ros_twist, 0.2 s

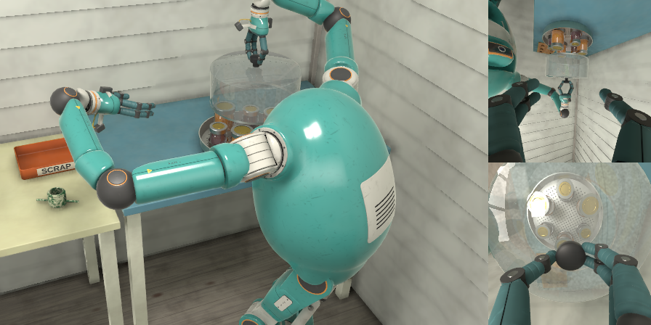R 400 -284 322, 1 0 -100, 88 -48 0, 35, tips 0 -26 145, 12 26 146, -12 26 146. L 468 210 320, -10 -93 -35, 99 -10 0, 91, tips 0 55 146, 12 -53 147, -12 -53 147. Base. Camera -568 1186 1058, 47 -69 -55, -81 -59 5

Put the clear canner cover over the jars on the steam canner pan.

right_twist: {linear: {x: -0.002, y: 0.107, z: -0.090}, angular: {x: 0.00, y: 0.00, z: 0.00}}
right_gripper: {position: 0.020}
right_thumb: {thumb_x: 0.000, thumb_y: 0.000, thumb_z: 0.000}
right_index: {index_x: 0.000, index_y: 0.000, index_z: 0.000}
right_middle: {middle_x: 0.000, middle_y: 0.000, middle_z: 0.000}
left_twist: {linear: {x: 0.000, y: 0.000, z: 0.000}, angular: {x: 0.00, y: 0.00, z: 0.00}}
left_gripper: {position: 0.092}
left_thumb: {thumb_x: 0.000, thumb_y: 0.000, thumb_z: 0.000}
left_index: {index_x: 0.000, index_y: 0.000, index_z: 0.000}
left_middle: {middle_x: 0.000, middle_y: 0.000, middle_z: 0.000}
cmd_vel: {linear: {x: 0.000, y: 0.000}, angular: {z: 0.00}}
